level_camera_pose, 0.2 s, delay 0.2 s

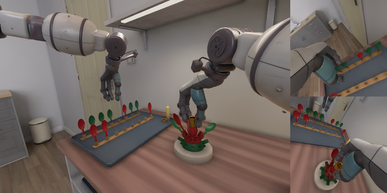R 151 195 457, 0 100 1, -32 -1 95, 38, tips 21 29 154, 33 87 154, 9 87 155. L -167 148 676, 7 100 -7, 77 -10 -64, 38, tips 21 -29 153, 34 -87 154, 10 -87 154. Base. Camera 323, -2 23 97, 100 7 0
R538549364500600501468499595038t500500500i500500500m500500500 L458537419507600493577490436038t500500500i500500500m500500500 B500500500

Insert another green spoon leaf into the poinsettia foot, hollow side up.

R538549364500600500457500590038 L448548426499600499576500435038t500501500
